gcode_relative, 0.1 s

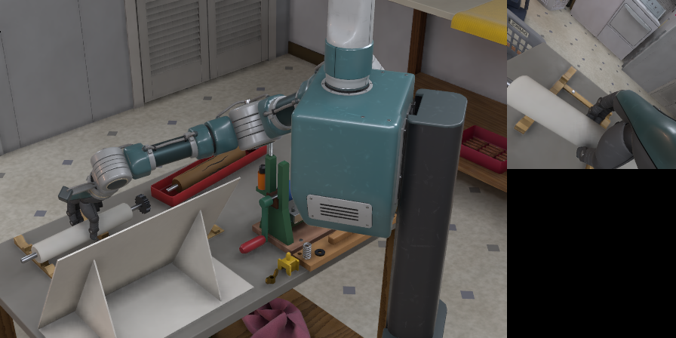R 649 -140 91, 0 1 -100, 88 -48 0, 36, tips 15 21 124, 24 73 126, 8 73 125, -10 42 56, -22 41 51. Base. Camera -156 1136 1116, 26 -82 -51, -95 -30 -1

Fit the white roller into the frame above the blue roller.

G91 G1 X-4.1 Y-2.3 Z23.2 A0.0 B-0.1 C2.9 S21.6
